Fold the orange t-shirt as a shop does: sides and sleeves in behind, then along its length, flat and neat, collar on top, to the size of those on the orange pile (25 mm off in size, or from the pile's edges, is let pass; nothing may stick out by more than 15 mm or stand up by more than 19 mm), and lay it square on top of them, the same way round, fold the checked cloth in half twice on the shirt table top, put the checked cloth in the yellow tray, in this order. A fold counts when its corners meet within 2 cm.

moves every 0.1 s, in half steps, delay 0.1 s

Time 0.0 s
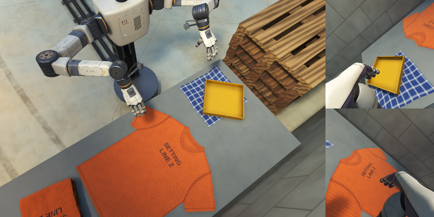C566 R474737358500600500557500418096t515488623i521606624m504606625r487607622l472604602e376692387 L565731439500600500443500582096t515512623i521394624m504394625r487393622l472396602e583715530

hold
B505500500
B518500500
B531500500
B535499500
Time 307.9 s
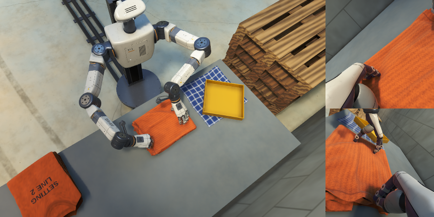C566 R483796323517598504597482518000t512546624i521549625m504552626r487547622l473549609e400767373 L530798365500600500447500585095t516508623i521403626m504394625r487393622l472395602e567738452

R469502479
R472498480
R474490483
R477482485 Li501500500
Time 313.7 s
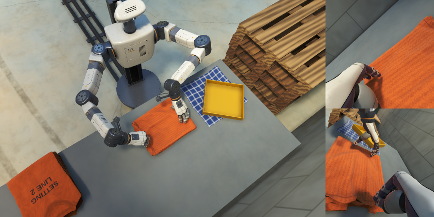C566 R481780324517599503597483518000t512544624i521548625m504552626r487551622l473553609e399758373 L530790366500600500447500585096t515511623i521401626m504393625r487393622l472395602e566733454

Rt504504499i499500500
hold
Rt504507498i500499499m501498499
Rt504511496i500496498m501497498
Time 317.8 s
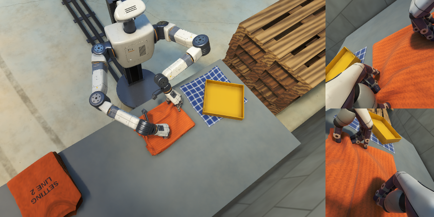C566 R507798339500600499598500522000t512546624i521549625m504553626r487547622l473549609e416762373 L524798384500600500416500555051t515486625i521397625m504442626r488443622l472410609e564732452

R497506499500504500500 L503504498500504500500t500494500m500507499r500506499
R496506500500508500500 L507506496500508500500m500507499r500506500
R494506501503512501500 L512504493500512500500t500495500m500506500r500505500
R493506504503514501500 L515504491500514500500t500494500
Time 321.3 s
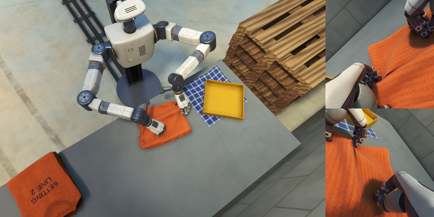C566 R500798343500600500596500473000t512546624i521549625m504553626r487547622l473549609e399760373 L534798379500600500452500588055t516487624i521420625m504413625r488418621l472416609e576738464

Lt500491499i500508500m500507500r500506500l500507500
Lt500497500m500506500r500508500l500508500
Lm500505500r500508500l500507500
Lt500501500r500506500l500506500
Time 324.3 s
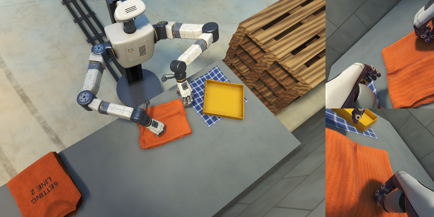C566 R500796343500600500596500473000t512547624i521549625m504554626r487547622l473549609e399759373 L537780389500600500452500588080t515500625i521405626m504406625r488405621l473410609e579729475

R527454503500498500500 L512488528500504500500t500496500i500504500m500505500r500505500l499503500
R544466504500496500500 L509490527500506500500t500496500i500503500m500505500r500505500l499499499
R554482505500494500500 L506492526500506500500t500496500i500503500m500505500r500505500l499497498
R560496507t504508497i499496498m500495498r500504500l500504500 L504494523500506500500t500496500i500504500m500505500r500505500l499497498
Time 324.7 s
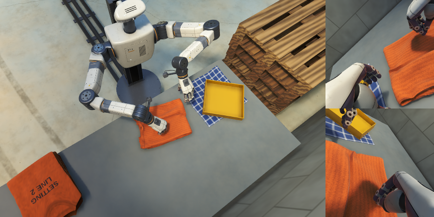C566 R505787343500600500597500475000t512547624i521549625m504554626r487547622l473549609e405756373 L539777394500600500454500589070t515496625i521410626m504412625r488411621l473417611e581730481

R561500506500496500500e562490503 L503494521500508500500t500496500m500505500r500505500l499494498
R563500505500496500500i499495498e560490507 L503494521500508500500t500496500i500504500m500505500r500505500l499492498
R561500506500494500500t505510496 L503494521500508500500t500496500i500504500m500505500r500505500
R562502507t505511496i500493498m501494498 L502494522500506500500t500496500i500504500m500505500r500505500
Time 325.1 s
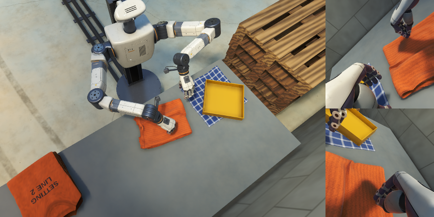C566 R517786344500600500598500478000t511546624i521550625m504554626r487551622l473553609e418754374 L540776398500600500459500591061t515491625i521414626m504418625r488417621l473415610e583730486

R561504506500496500500t505510496 L502496522500506500500t500496500i500504500m500505500r500505500
R561504506500496500500t504509497i499494498m501495498 L503496521500508500500t500496500i500504500m500505500r500505500
R560508507500494500500t503503499i499498499m500497498 L503496521500508500500t500496500i500504500m500505500r500505500
R554520505t503502499i499499499 L503496521500506500500t500496500i500505500m500505500r500505500
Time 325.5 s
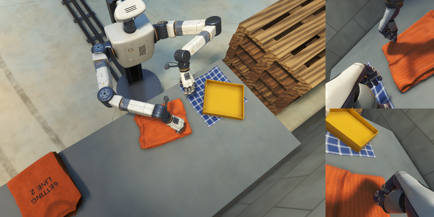C566 R530787346499600501598501481000t512546624i522549625m504553626r487551622l473553609e431754376 L540775403500600500463500593051t515487625i521419626m504424625r488423621l472410609e585731490

R541534503499498498500t504506498i500497499m500496498 L502496520500504500500t500496500i500505500m500505500r500505500
R524542502499498498500t504508498 L502498515t500496500i500505500m500505500r500505500
R510542501t505509497 L501498509t500496500i500506500m500505500r500505500
R502534499t504507498 L501500506t499496500i500506500m500505500r500505500
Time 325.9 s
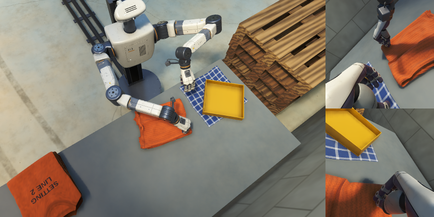C566 R539793347500600501599500484000t512544624i521548625m504553626r487551622l473553609e440757380 L541774407500600500466500594040t516482625i521424626m504430625r488430621l472410609e586732494

R500524500t505517494i498490496m501494497r500496500l500496500 Lt499496500i500506500m500505500r500505500
R500512500 L501500502t500495500i500506500m500505500r500505500
Lt500495500i500506500m500505500r500505500
Rm500494497 Lt500495500i500506500m500505500r500505500
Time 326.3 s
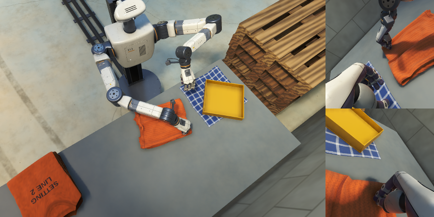C566 R539798347500600501599500484000t511546624i520548625m504553626r487548622l472550609e440760380 L541774408500600500466500594029t515478625i521432626m504436625r488436621l472410609e587732495

Lt500495500i500506500m500505500r500505500
Lt500495500i500507500m500505500r500505500
R500504500 Lt500495500i500507500m500505500r500505500
Lt500495500i500507500m500506500r500505500
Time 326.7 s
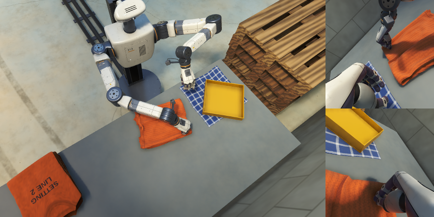C566 R539798347500600501599500484000t511546624i520548625m504553626r487547622l473549609e440760380 L541774408500600500466500594016t515472625i521439626m504442626r488442622l472410609e587732495

R500506500 Lt500495500i500507500m500506500r500505500
Lt500495500i500507500r500505500
Lt500495499
Lt500495500
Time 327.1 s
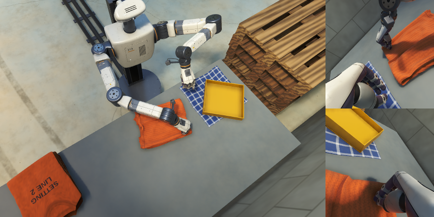C566 R539798347500600501599500484000t511546624i520548625m504553626r487547622l473549609e440760380 L541774408500600500466500594003t515466625i521447626m504449626r488448622l472410609e587732495

Lt500495500
R500506500
Lt500494499
Lt500495498i500501499m500501499
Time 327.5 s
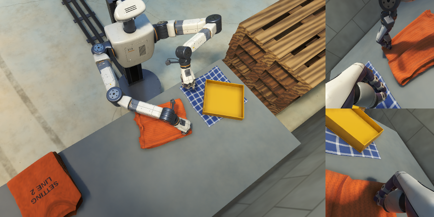C566 R539798347500600501599500484000t511546624i520548625m504553626r487547622l473549609e440760380 L541774408500600500466500594000t515462625i521451625m504450626r488449622l472410609e587732495

Lt501491497i500504499m500502499
Lt502486495i499507497m500503498
Lt502482493i499508496m500504498l500501500
Li499509496
R497506495501502502500
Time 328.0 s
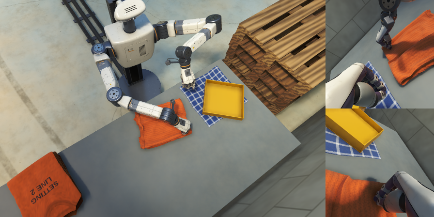C566 R539798347500600500599500484000t511546624i520548625m504553626r487547622l473549609e440760380 L541774408500600500466500594000t515458624i521450625m504451625r488449622l472410609e587732495

R496506489501506502500 Ll500501500
R493506481500510500500 Ll500502501
R492506475500514500500
R489506465498518501500
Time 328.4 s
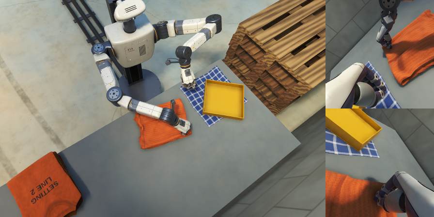C566 R539798345500600501598500480000t511546624i520548625m504553626r487547622l473549609e440760379 L541774408500600500466500594000t514457623i521449626m504451625r488449622l472412609e587732495

R487506459499520503500 Ll501499500
R485506458501522502500 Ll501498499
R483506459500522500500
R480506458500522500500
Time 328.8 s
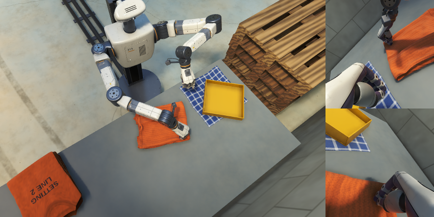C566 R536798338500600500595500468000t511546624i520548625m504553626r487547622l473549609e440759380 L541774408500600500466500594000t514457623i521449626m504451625r488450622l472412610e587732495

R477506458498522501500
R477506458501522502500
R477506460501522502500
R475506461500522500500
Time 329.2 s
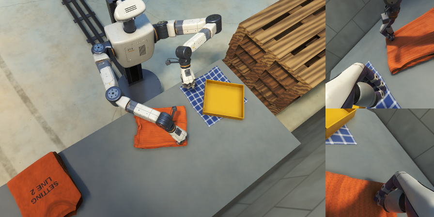C566 R533798330500600500589500454000t511546624i520548625m504553626r487547622l473549609e439758379 L541774408500600500466500594000t514457623i521449626m504451625r488450621l473413610e587732495

R473506462498522501500
R475506466500518500500
R479506473500516500500
R484508477500512500500
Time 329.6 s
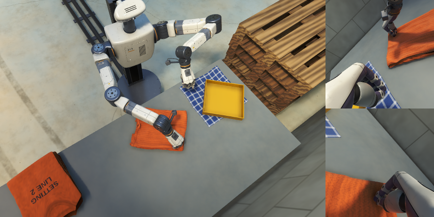C566 R528798324500600500581500442000t511546624i520548625m504553626r487547622l473549609e438757379 L541774408500600500466500594000t514457623i521449626m504451625r488450621l473413610e587732495

R488506484501510502500
R491506489
hold
Ll500497499
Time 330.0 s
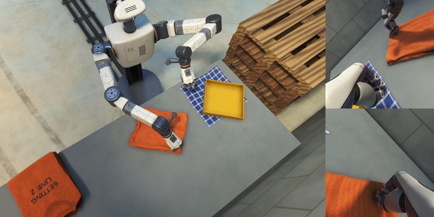C566 R526798320500600500577501437000t511546624i520548625m504553626r487547622l473549609e437757378 L541774408500600500466500594000t514457623i521449626m504451625r488450621l473413610e587732495

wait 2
R495508496500502500500
R493506492500504500500
R487506487500506500500
R482506481500510500500
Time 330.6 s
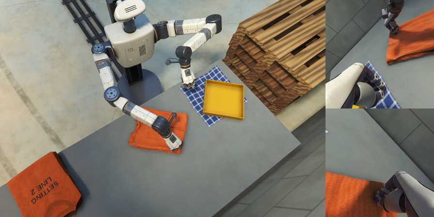C566 R525798320500600500577500436000t511546624i520548625m504553626r487547622l473549609e437757378 L541774408500600500466500594000t514457623i521449626m504451625r488450621l473413610e587732495

R477508477500514500500
R473506474500518500500
R468506470501520502500
R466506469501520502500
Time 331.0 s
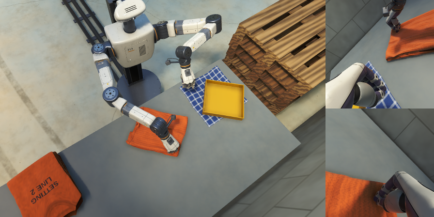C566 R522798316500600500571500429000t511546624i520548625m504553626r487547622l473549609e435757378 L541774408500600500466500594000t514457623i521449626m504451625r488450622l473413610e587732495

R465506468500520500500
R462506471500522500500
R461506474500522500500
R460506475501522502500
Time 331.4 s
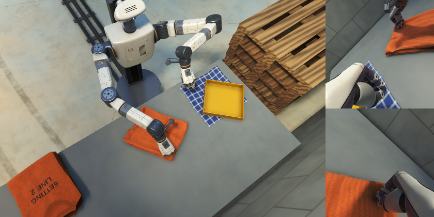C566 R515798310500600500560500420000t511546624i520548625m504553626r487547622l473549609e432757377 L541774408500600500466500594000t514457623i521449626m504451625r488450622l472413610e587732495

R460506475501520502500
R459506478500522500500
R460508479500522500500
R457508482501522502500
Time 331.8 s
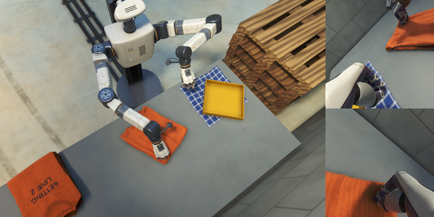C566 R508798306500600500548500412000t511546624i520548625m504553626r487547622l473549609e428756376 L541774408500600500466500594000t514457623i521449626m504451625r488450622l472412610e587732495

R456506484501520502500
R456508484500520500500
R456508484500520500500
R456508484501522502500
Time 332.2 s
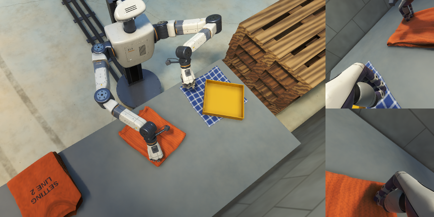C566 R500798303500600499535499406000t511546624i520548625m504553626r487547622l473549609e423756374 L541774408500600500466500594000t514457623i521449626m504451625r488450622l472412610e587732495

R455508487501522502500
R454508490503522501500
R454508492502520499500
R453508495500520500500
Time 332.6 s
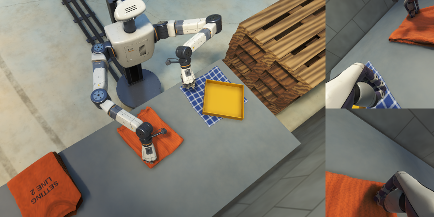C566 R492798301500600499521499402000t511546624i520548625m504553626r487547622l473549609e419756374 L541774408500600500466500594000t514457623i521449626m504451625r488450622l472412610e587732495

R456508496501520502500
R460508496501518502500
R469508495503514501500
R475508496501510502500
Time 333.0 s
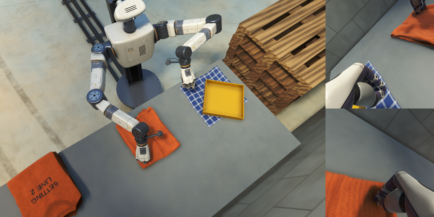C566 R483798300500600499508499400000t511546624i520548625m504553626r487547622l473549609e413756373 L541774408500600500466500594000t514457623i521449626m504451625r488450622l472412610e587732495

R482508497501508502500
hold
hold
hold
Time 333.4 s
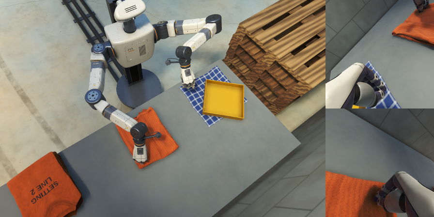C566 R480798299500600499503499400000t511546624i520548625m504553626r487547622l473549609e412756373 L541774408500600500466500594000t514457623i521449626m504451625r488450622l472412610e587732495

R497500499 L495502491500502500500
R497488499 L489502486500504500500
R497474499 L482504478500504500500
R497460499 L477504472500504500500
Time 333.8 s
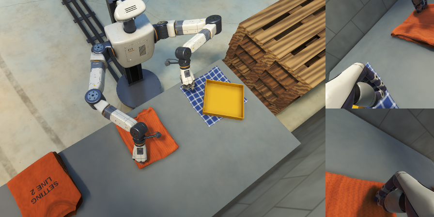C566 R480797299499600500503500400000t511546624i520548625m503553626r487547622l473549609e412755373 L540774406500600500468500595000t514457623i521449626m504451625r488450622l472412610e586732494

R496450505499496498500 L469506460500506500500e481484456
R493450509499490498500 L463506452500508500500
R487464517500484500500 L460508447500510500500
R484476524500478500500 L457510447500510500500
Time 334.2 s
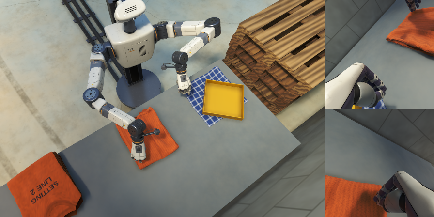C566 R479787300500600499507499400000t510546624i520548625m503554626r487547622l473549609e410752373 L533775398500600500472500596000t514457623i521449626m504451625r488450622l472412610e583730485

R480492528502472499500t505503499i501499500m501496499r500504500l500504500 L459510446500510500500
R476498530502468499500 L457510447500510500500
R475502533500466500500e440502505 L457510447500510500500
R476500535500466500500t504503499i500499499m500497498 L458512448500510500500e469498448
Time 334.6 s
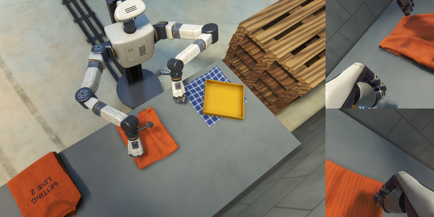C566 R475785306500600500527500404000t511545624i521549625m504553627r487550621l473552609e400752373 L525778387500600501479499598000t514457623i521449626m504451625r488450622l472412610e578730473

R476498535500466500500t504503499i500500499 L460512447498510501500
R475498533502468499500t504503499 L459510446498508501500
R474502531503468501500t504504499 L459512446500508500500
R474502531502466499500t504506499i500499500 L459510446500510500500
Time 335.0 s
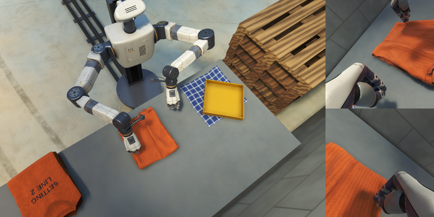C566 R470785313500600499548500412000t511544624i521547625m504553626r487551622l473553609e388753375 L516780376500600501486499599000t514457623i521449626m504451625r488450622l472412610e571730462

R477500532500466500500t504506498 L458510448498510501500
R475500533500468500500t504505499i499500500 L458510448498510501500e460506456
R477500532502468499500 L460510447497510499500
R475502533502468499500t504507497i499496498m501496498 L460512447499510498500
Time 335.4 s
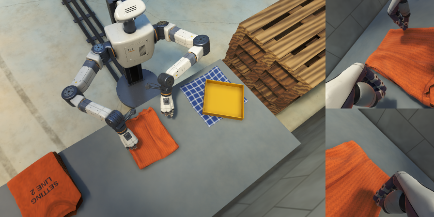C566 R465785320500600499567500426000t512545624i521549625m504553626r487551622l473553609e379755378 L508782365500600501493499600000t514457623i521449626m504451625r488450622l472412610e564732452

R477504532502468499500t504508497 L460514447500508500500
R477508532500468500500t505509497m500495498 L461518449500508500500
R481522527501474502500t505514495i499493497m500494497 L466532458498508501500
R484536521500480500500t505515494i499492497 L473544467498506501500
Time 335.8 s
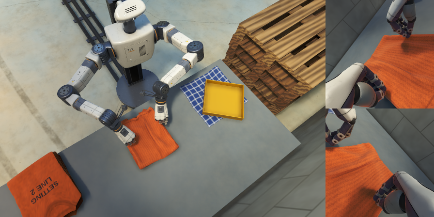C566 R460787326500600500582500443000t512546623i521549625m504553626r487551622l473553609e372757380 L500785354500600501499499600000t514457623i521449626m504451625r488450622l472412610e555735443

R493546511502488499500t505512495i499493497 L487550482e486522485
R498546504t505510496i499494497 L496546493
R501538502 L500536500i498513495m500505498r500503500
R500526500t505512495i499493497 L500526500
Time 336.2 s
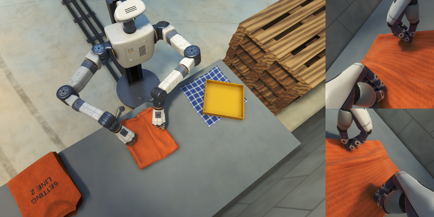C566 R458795328500600500586500449000t511547623i521549625m503553626r487551622l473553609e369761382 L497795351500600501501499600000t514457623i521449626m504451625r488450622l472412610e551740439

R500516500t505515495i499490497m501493497r500496500l500496500 L500514500
hold
hold
hold
